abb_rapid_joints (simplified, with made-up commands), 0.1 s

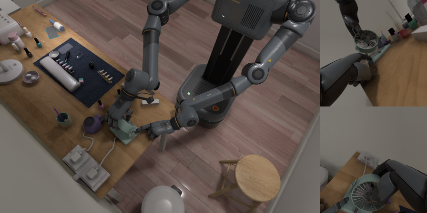R joints 69 36 -72 56 47 -51 65, 803 -191 117, 9 6 -99, 96 -26 7, 40, tips 16 15 123, 26 71 124, 6 72 125, -15 75 121. L joints 52 5 -60 38 36 -4 15, 735 -92 -17, 38 -30 -88, -67 57 -48, 0, tips 35 -79 93, 31 -121 115, 6 -40 65, -13 -37 60. Torso joints 529. Camera 1050 117 952, -43 -23 -87, -54 84 5
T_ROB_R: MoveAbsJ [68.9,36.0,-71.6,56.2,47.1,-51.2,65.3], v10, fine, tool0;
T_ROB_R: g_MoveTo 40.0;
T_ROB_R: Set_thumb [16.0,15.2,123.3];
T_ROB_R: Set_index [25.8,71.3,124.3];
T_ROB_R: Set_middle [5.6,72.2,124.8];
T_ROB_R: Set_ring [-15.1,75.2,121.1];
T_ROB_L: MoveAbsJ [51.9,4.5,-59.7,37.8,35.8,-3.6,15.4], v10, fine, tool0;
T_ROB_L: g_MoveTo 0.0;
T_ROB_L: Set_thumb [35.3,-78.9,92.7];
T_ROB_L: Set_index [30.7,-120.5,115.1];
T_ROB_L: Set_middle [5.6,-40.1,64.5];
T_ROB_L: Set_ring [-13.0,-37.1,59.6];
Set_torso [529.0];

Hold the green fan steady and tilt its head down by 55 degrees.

T_ROB_R: MoveAbsJ [64.1,39.3,-72.6,63.3,30.3,-46.4,78.7], v300, fine, tool0;
T_ROB_R: g_MoveTo 24.6;
T_ROB_R: Set_thumb [20.1,43.6,117.3];
T_ROB_R: Set_index [24.8,57.7,121.3];
T_ROB_R: Set_middle [5.6,64.0,122.5];
T_ROB_R: Set_ring [-15.2,71.2,120.3];
T_ROB_L: MoveAbsJ [55.8,2.8,-67.6,32.2,44.4,-3.9,15.2], v400, fine, tool0;
T_ROB_L: Set_thumb [35.3,-76.0,95.7];
T_ROB_L: Set_index [28.7,-98.0,124.1];
T_ROB_L: Set_ring [-12.5,-37.2,59.5];
Set_torso [527.9];
